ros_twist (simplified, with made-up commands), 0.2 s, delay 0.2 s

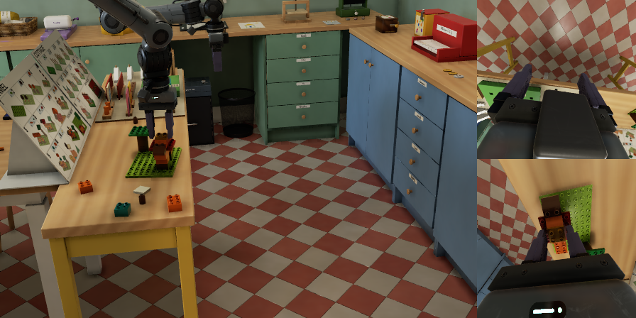R 309 -432 864, -1 0 -100, -99 13 1, 39. L 495 171 894, 0 0 -100, 0 -100 0, 94. Base. Camera 416 -1845 1389, 6 91 -40, 100 -9 -4

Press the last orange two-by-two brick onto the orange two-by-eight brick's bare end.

right_twist: {linear: {x: -0.016, y: -0.006, z: 0.087}, angular: {x: 0.00, y: -0.01, z: 0.05}}
right_gripper: {position: 0.039}
left_twist: {linear: {x: 0.000, y: 0.000, z: 0.000}, angular: {x: 0.00, y: 0.00, z: 0.00}}
left_gripper: {position: 0.094}
cmd_vel: {linear: {x: 0.000, y: 0.000}, angular: {z: 0.00}}
